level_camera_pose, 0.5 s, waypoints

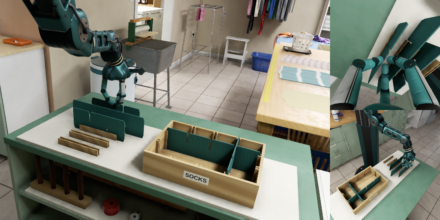R -146 421 970, 0 100 0, -38 0 -93, 11, tips 0 -14 152, 12 7 152, -12 7 153. Base. Camera 524, 4 41 91, 100 -9 0
R463605493500600500462500407011t500500500i500500500m500500500 B500500500

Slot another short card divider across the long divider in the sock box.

R464610493500600500462500407000t500508498i490494496m510494497
